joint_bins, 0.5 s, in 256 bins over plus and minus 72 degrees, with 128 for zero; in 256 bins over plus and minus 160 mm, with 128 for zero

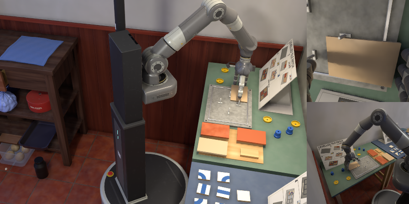R joints 9 44 11 97 -37 55 -53, 602 -46 57, -11 -15 -98, 57 80 -19, 152, tips 0 -89 176, 30 87 179, 0 87 179, -30 87 179. Torso joints 824. Base. Camera -595 -1475 1390, 31 71 -63, 92 -40 1

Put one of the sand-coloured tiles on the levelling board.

129 127 128 129 122 132 130 255 128 127 128 128 129 128 128 129 128 128 129 127 128 128 128 128
